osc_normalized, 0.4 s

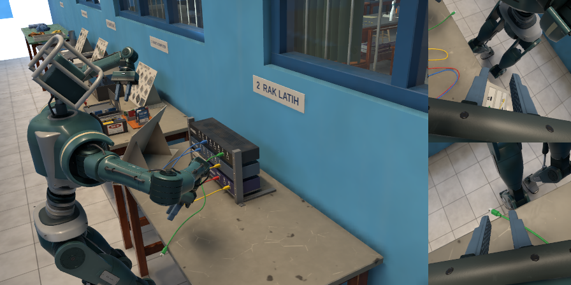R 274 -272 914, -54 19 -82, 33 94 0, 29. L 321 247 1215, -46 -45 -76, -70 71 1, 34. Base. Camera -178 -1439 1742, 45 80 -41, 86 -51 -7

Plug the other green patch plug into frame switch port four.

[0.000, 0.000, 0.000, 0.000, 0.000, 0.000, 0.48, 0.000, 0.000, 0.000, 0.000, 0.000, 0.000, 0.39, 0.089, -0.351, 0.013]
